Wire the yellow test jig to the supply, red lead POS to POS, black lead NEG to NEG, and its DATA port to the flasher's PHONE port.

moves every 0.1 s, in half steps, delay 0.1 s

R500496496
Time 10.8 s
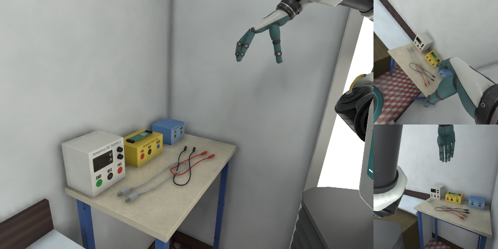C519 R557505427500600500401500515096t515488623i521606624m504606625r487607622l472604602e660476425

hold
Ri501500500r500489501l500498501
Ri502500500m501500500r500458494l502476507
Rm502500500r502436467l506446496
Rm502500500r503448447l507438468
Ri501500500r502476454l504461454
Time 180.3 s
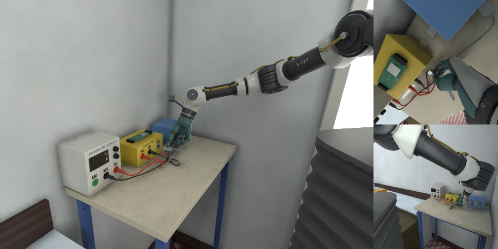C519 R486595462454544423505588547006t519557617i522580627m503576627r490541557l479541552e579527455

R488496503
R496496500
R502496502
hold
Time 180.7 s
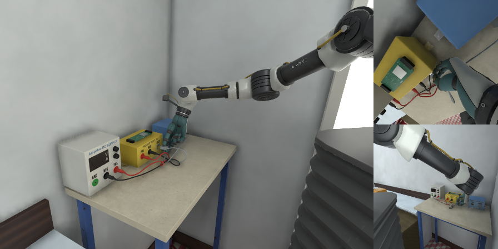C519 R483595463457544421503588547006t519557617i522580627m503576627r490541557l479541552e575529452

R502496502
R500496498500508502500
R500496494500516502500
R499494492502522500500
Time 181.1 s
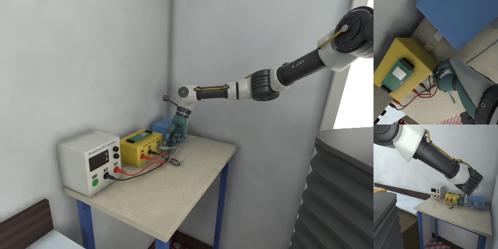C519 R483595464454543422504588547006t519557617i522580627m503576627r490541557l479541552e577528453

R499494492502522500500
R500494494500516500500
R500496496
hold
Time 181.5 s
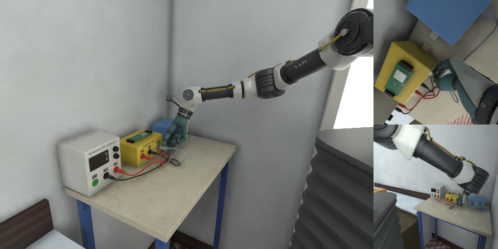C519 R482595463445544429510588546006t519557617i522580627m503576627r490541557l479541552e580527455

hold
hold
R492494499
R486492501
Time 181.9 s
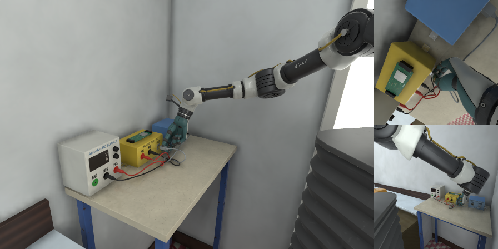C519 R482595463445544429511588546006t519557617i522580627m502576627r490541557l479541552e580528455

R480492501
R478490502
R482492497
hold
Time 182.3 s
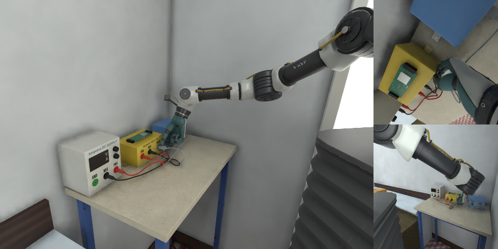C519 R480595464445544429512588546005t518559616i521581627m502577628r490541557l479541552e576530452

Rt503511493
Rt503512492
Rt503513491
Rt503514491
hold
R494494498t502507496i501495500m500496500
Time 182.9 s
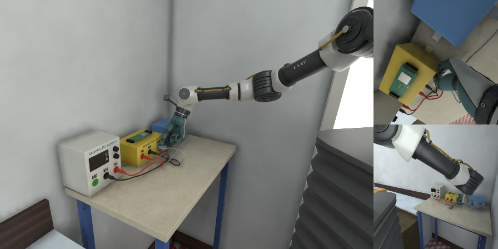C519 R480595464445544429512588546005t518559616i521581627m502578628r490541557l479541552e576530452

R500496498t500499500i500499500m500499500
R502496498t500497500i500502500m500502499
Rt500495500i500504500m500504499
R506494502t499479505i501510500m501507499r500500502l500499501
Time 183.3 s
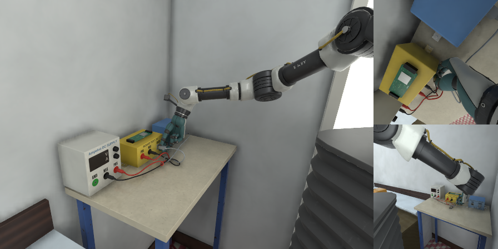C519 R480595464445544429511588546008t518558616i521583627m502579627r490541557l479541552e577529453

R519490509t498465507i502514499m503504499r500499504l500499504
R531486516506500498500t498467507i504515498m503498499r500499503l500499503
R537482517516502493500t498478504i504511498m503494499r500499506l501498503
R533480508525504488500t499489501i502499499m502494499l501498503
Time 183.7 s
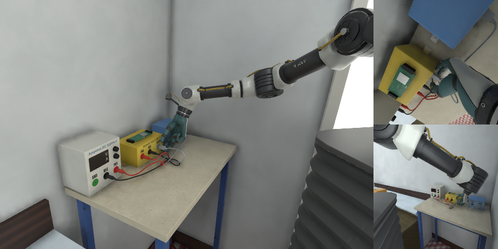C519 R483593466445546430512587548050t516525623i523598625m505582626r490541560l478540555e582524458

R524482498531506486500i500492500r500500504
R517482491535506485500t500497500i499488500r500500502
R513484489537506483500i499489501r500500502l500500501
R513486489539506483500i500490501l500500501
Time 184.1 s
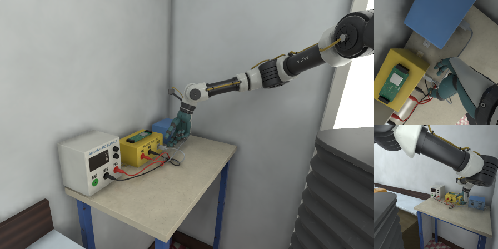C519 R488591467448564443522574564051t515518624i524590625m506578625r490540565l479538558e585518461

R511486491537506483500t500499500i500491500
R511486491535506485500i500492500l500501501
R509486491531506486500
R508490493521506490500l500501501
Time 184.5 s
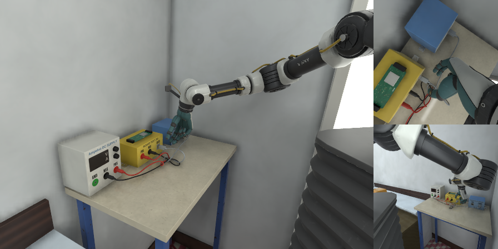C519 R490590466455581463532553578047t515517624i524579626m506578625r490540566l479539559e585526457

R504494496510502495500
hold
hold
hold
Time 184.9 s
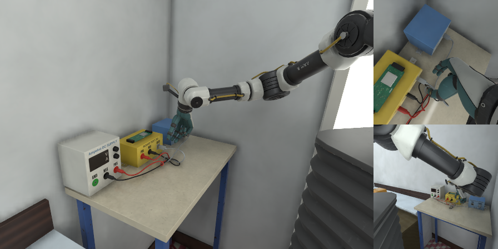C519 R491589466457585469535547581046t515516624i523577626m506578625r490540566l479539559e584529456

Rt500497501i499504501m500495498
Rt500488502i497514501m499480487
Rt500479501i495523500m499472471
Rt500476498i494523497m500472458
Rt500483497i494515496m501486464
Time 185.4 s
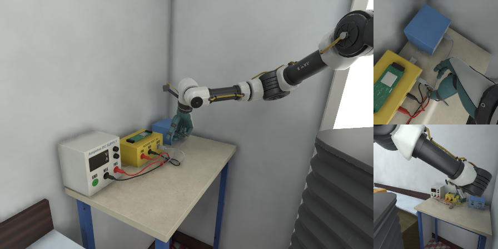C519 R491589466457585469535547581059t515501626i520596627m505553605r490540566l479539559e584529456

Rm501495478
hold
Ri500504499m500499497
hold
